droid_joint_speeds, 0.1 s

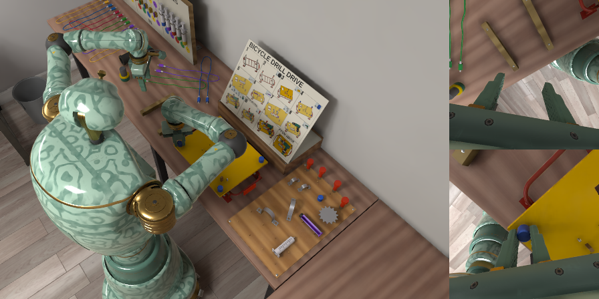R joints 94 1 -102 98 115 -94 71, 360 63 95, 0 0 -100, 81 -58 0, 20. L joints 103 66 -88 118 137 -119 42, 405 302 227, 0 0 -100, -78 -63 0, 60. Torso joints 365. Base. Camera -129 -698 1349, 39 40 -83, 72 -70 0

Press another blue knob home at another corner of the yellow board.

[-0.07, -0.02, -0.03, -0.06, -0.07, 0.03, -0.04, 1.00, -0.01, 0.00, 0.00, -0.02, -0.01, 0.00, -0.02, 0.45, 0.000, 0.000, 0.000, 0.00]
